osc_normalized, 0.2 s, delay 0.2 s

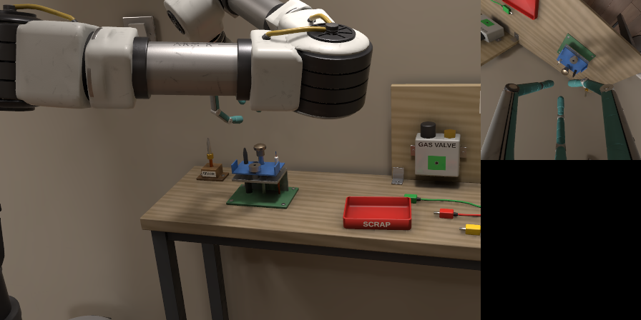R 564 -175 226, 60 12 -79, -29 95 -7, 36, tips 0 -24 200, 21 12 200, -21 12 200. Base. Camera -430 -867 597, 75 55 -37, 55 -83 -10

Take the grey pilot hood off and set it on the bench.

[0.065, 0.014, -0.068, 0.023, 0.158, -0.151, 0.59, 0.000, 0.000, 0.000, 0.000, 0.000, 0.000, 0.000, 0.000, 0.000, 0.000, 0.000, 0.000]
